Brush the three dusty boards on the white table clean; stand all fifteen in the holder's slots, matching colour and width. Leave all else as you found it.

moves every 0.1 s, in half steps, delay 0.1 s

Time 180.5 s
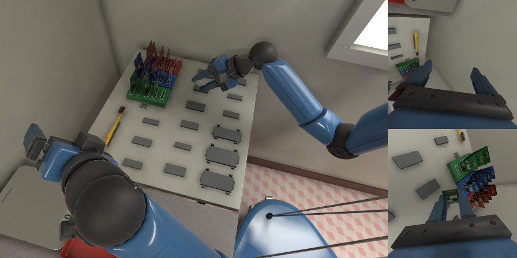C557 R508644383429568517447432550031e610632326 L445597301440548564432427492094e531625239

R424482494428570531500
R425480496426566532500
R429482496428562531500
R441492496438552525500
R454502496452538520500
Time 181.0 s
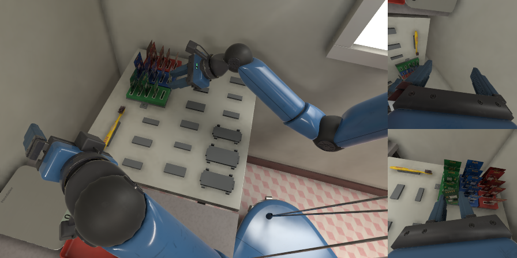C557 R488639382422560520510480598031e599629329 L445597301440548564432427492094e531625239

R476512497471522514500
R492518498487510505500
R497514499
R500508500
hold
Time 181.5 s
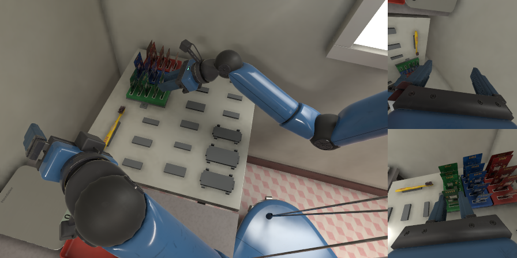C557 R483643382421557520525500597031e596628330 L445597301440548564432427492094e531625239

hold
hold
R500512500
R500524500
R500530500
R501528502
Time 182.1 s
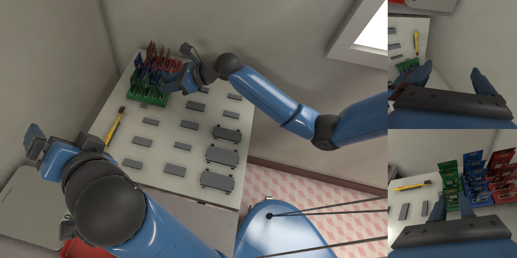C557 R483646382421558520525500597031e597628329 L445597301440548564432427492094e531625239

R501520502
R500510500500500500510
R500502500500500500509
R502500499
hold
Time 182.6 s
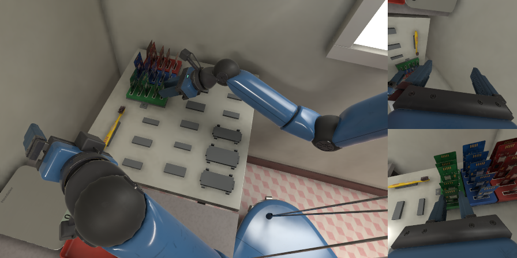C557 R483650382421558520525500597031e597628329 L445597301440548564432427492094e531625239

hold
hold
hold
hold
R518486495
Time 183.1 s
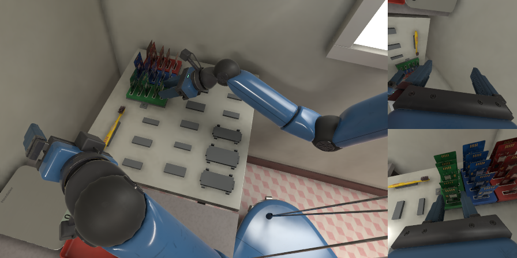C557 R483650382421557520525500597040e597628329 L445597301440548564432427492094e531625239

R535472489
R546466488
R550462486
R554458486
R558452486500500500540
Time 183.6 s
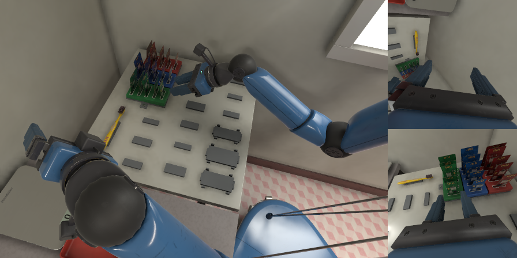C557 R494642379421557520525500597040e604631326 L445597301440548564432427492094e531625239

R562448484500500500540
R564448483500500500540
R556456485500500500540
R539468488500500500534
R522482495
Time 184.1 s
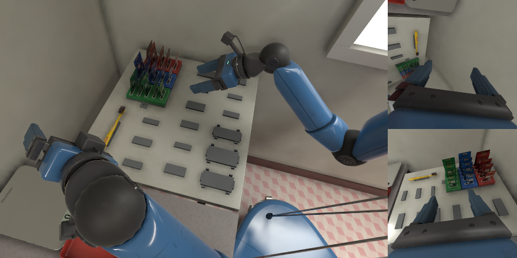C557 R510629375421557521525500597082e613633321 L445597301440548564432427492094e531625239

R508492498
R502498499
hold
hold
hold
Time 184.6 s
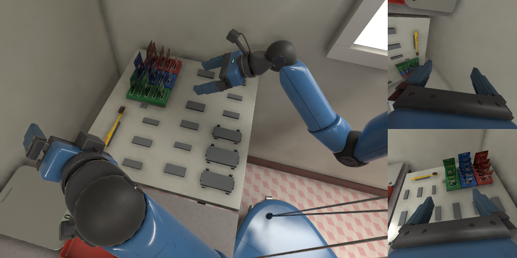C557 R512628374421557521525500597094e614633321 L445597301440548564432427492094e531625239

hold
hold
hold
hold
hold
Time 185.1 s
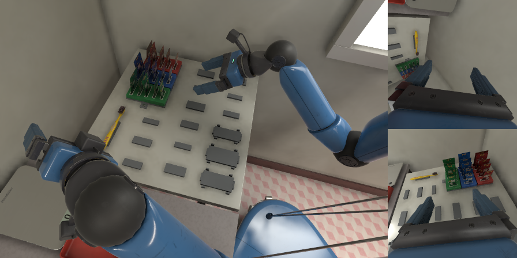C557 R512628374421557521525500597094e614633321 L445597301440548564432427492094e531625239

done
